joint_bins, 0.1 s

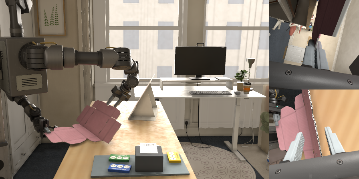R joints 89 22 -109 72 -57 43 -112, 542 -107 165, -37 53 -76, 88 -6 -47, 44. L joints 10 41 -77 100 -16 32 -78, 193 37 13, -7 -100 0, 5 0 100, 2. Torso joints 841. Base. Camera -328 -1518 603, 58 79 -20, 80 -59 0

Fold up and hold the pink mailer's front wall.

124 130 130 134 131 122 130 101 128 128 128 128 128 128 128 0 128 128 128 128
